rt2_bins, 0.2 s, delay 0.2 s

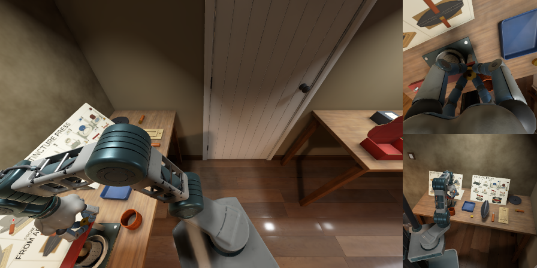R 294 466 146, -1 0 -100, -2 -100 0, 22, tips 0 -21 157, 21 0 157, 0 20 157, -20 0 157. Base. Camera 14 130 716, 63 -30 -72, -42 -91 0

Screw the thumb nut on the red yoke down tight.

0 128 128 128 128 128 152 217 128 118 131 142 129 134 129 141 134 113 129 134 128 128 128
